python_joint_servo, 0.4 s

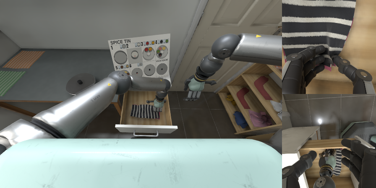R joints 114 57 -118 124 -77 6 -26, 435 -290 876, 1 0 -100, -100 0 -1, 52, tips 0 -36 144, 23 34 147, 0 34 147, -23 34 147. L joints 72 -20 -120 52 -61 3 -15, 452 -138 615, -4 0 -100, 100 -3 -4, 18, tips 0 19 145, 23 -17 147, 0 -17 146, -23 -16 147. Torso joints 661. Base. Head 0 58. Camera 123 -2 1373, 53 0 -85, 0 -100 0
right.servo_j([1.987, 0.999, -2.056, 2.162, -1.342, 0.100, -0.453])
right.gripper.move(0.052)
right.move_thumb(0.000, -0.036, 0.144)
right.move_index(0.023, 0.034, 0.147)
right.move_middle(0.000, 0.034, 0.147)
right.move_ring(-0.023, 0.034, 0.147)
left.servo_j([1.259, -0.345, -2.102, 0.905, -1.069, 0.054, -0.266])
left.gripper.move(0.018)
left.move_thumb(0.000, 0.019, 0.145)
left.move_index(0.023, -0.017, 0.147)
left.move_middle(0.000, -0.017, 0.146)
left.move_ring(-0.023, -0.016, 0.147)
torso.move(0.661)
base.move(0.000, 0.000, 0.000)
head.move(0.000, 1.012)

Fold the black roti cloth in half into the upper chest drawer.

right.gripper.move(0.053)
right.move_thumb(0.000, -0.036, 0.145)
right.move_index(0.023, 0.034, 0.146)
right.move_middle(0.000, 0.034, 0.146)
right.move_ring(-0.023, 0.035, 0.146)
left.servo_j([1.251, -0.355, -2.106, 0.874, -1.075, 0.080, -0.282])
left.gripper.move(0.006)
left.move_thumb(0.000, 0.011, 0.143)
left.move_index(0.023, -0.013, 0.146)
left.move_middle(0.000, -0.013, 0.145)
left.move_ring(-0.023, -0.012, 0.146)
head.move(0.002, 1.012)
